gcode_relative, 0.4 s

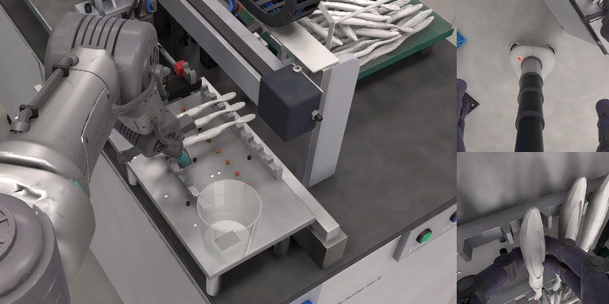R 463 -178 930, 55 -8 -83, 66 65 38, 8, tips 0 -9 95, 8 9 96, -8 11 97. L 326 17 1295, 0 0 -100, 0 -100 0, 83, tips 0 50 96, 8 -49 97, -8 -49 97. Camera -145 -352 1657, 64 11 -76, 20 -98 3

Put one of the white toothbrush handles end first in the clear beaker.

T1 G91 G1 X-30.8 Y14.3 Z62.1 A3.4 B4.2 C-1.4 S0.0
